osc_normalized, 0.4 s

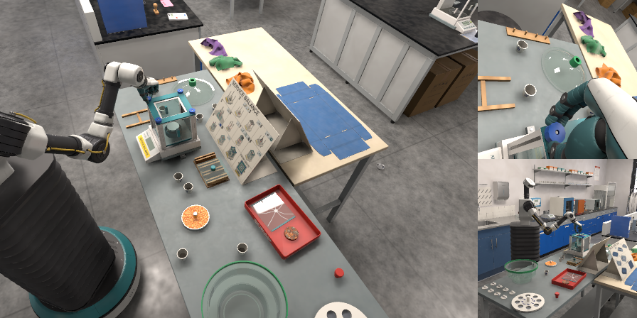R 566 -242 244, 0 1 -100, 99 10 0, 16, tips 8 30 123, 24 58 125, 7 64 125, -10 41 58, -21 41 52. Base. Camera -341 -911 1123, 63 16 -76, 31 -95 6

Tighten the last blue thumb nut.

[0.002, 0.000, -0.001, -0.009, -0.004, -0.672, 0.98, 0.018, 0.005, -0.003, 0.000, 0.000, 0.000, -0.001, -0.008, -0.005, -0.002, 0.011, -0.009, -0.002, 0.005, -0.011, 0.000, 0.000, 0.000]
